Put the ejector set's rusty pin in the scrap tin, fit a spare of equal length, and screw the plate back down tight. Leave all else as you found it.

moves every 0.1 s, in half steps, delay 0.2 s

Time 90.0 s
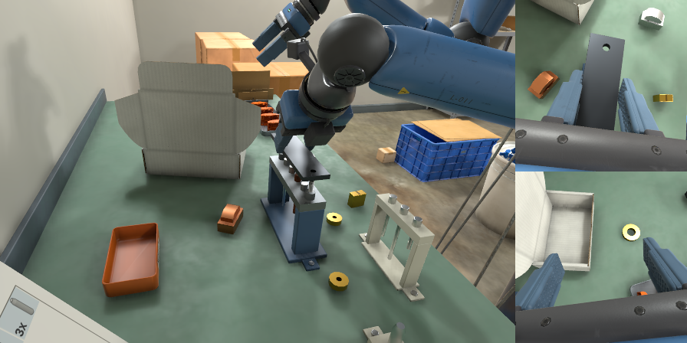C530 R502537458428569506491483598094e618526442 L517559380485577562597500523043e605522335

L545498578
L546510580
L540524569
L531548554500500500500
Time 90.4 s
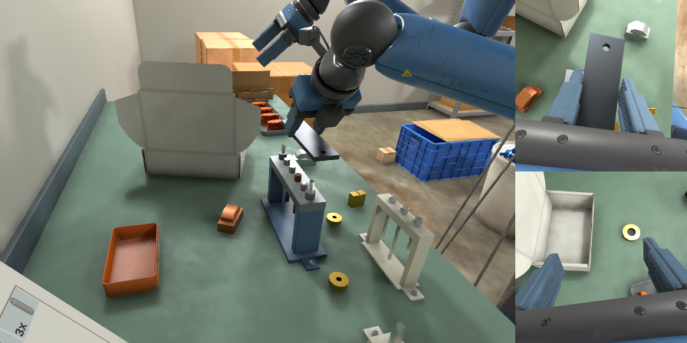C530 R502537458428569506491483598094e618526442 L525558394485577562597500523043e611524338

L523572538
L518590529
L513594525
L514594522
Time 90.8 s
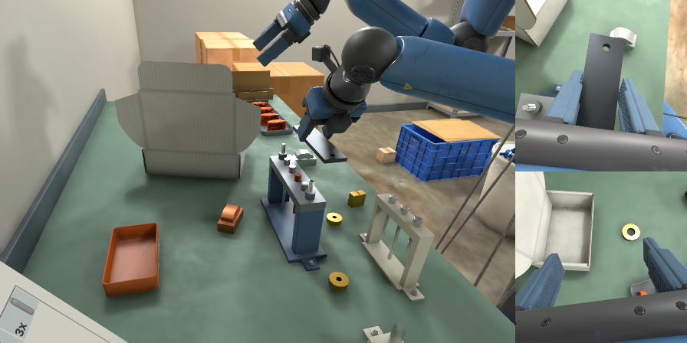C530 R502537458428569506491483598094e618526442 L531571405486577562597500523043e615525340

L513588520
L510576515
L507556510
L504532503
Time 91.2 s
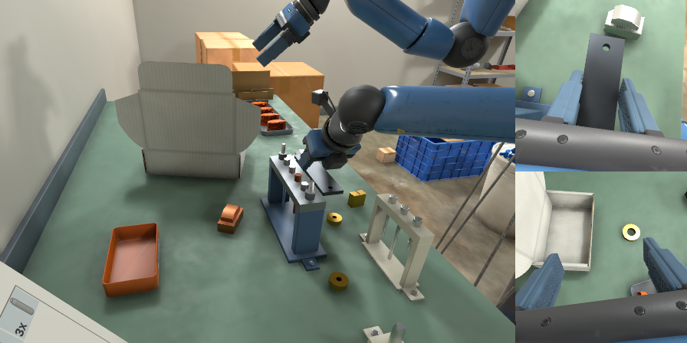C530 R502537458428569506491483598094e618526442 L534592410486577562597500523043e612524343

L502516499500500500514
L499506498
hold
hold
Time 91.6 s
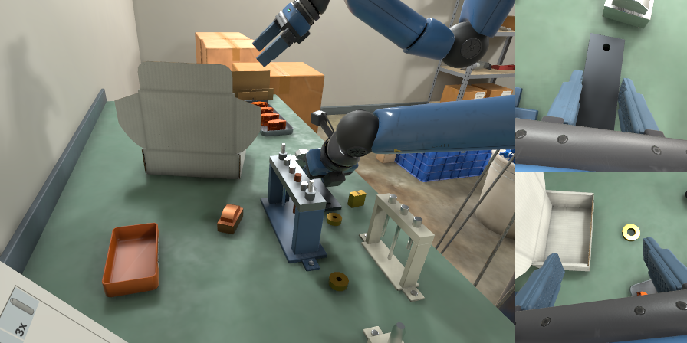C530 R502537458428569506491483598094e618526442 L535599411486577563597500523043e610523344

hold
hold
hold
hold
